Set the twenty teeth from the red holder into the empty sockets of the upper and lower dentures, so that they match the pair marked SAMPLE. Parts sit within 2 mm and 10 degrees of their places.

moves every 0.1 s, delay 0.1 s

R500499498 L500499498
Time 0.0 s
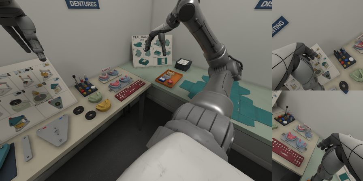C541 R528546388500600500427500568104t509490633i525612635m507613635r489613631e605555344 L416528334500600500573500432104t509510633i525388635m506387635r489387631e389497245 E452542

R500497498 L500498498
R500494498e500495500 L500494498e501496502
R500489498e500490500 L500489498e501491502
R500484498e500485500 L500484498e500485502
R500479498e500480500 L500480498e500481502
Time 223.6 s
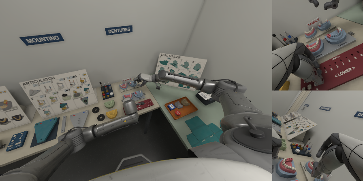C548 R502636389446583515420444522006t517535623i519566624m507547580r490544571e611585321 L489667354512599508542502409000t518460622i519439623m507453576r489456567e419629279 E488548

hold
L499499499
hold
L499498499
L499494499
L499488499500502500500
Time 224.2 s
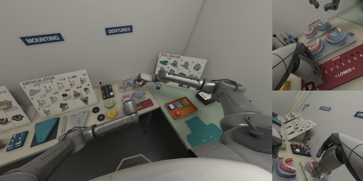C548 R502636389446583515420444522006t517535623i519566624m507547580r490544571e612585321 L489666354512599508542502409000t518460622i519439623m507453576r489456567e419628280 E488548

L498482502500507500500e489490510
L496478507500513500500
L492480512500521500500
L490485516500527500500
L488492519500529500500
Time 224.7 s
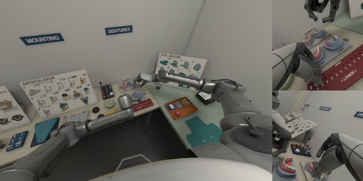C548 R502636389446583515420444522006t517535623i519566624m507547580r490544571e611585321 L487657359513599504514502401000t518460622i519439623m507453576r489456567e408620285 E488548

L488496521500530499500e467469514
L488498521500530499500e470466516
L488499521500530499500
L488499520500530499500
L489498519500529499500
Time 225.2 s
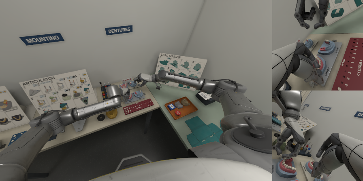C548 R502636389446583515420444522006t517535623i519566624m507547580r490544571e612584321 L482657370512599496460501408000t518460622i519439623m507453576r489456567e395603294 E488548

L491498515500525499500
L493498511500519499500
L496501505500511499500
L497503501
L499503499500501499500
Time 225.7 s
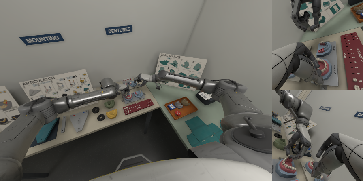C548 R502636389446583515420444522006t517535623i519566624m507547580r490544571e612584321 L479658375511599493436502423000t518460622i519439623m507453576r489456567e393592300 E488548

hold
hold
hold
L499502499
L499505499
L499506499
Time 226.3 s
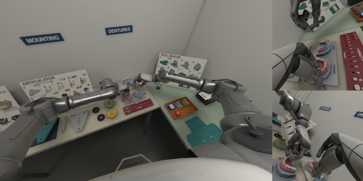C548 R502636389446583515420444522006t517535623i519566624m507547580r490544571e612584321 L479659375512599492435502424000t518460622i519439623m507453576r489456567e393592300 E488548

L499504499
hold
L500501498
L500502498
hold
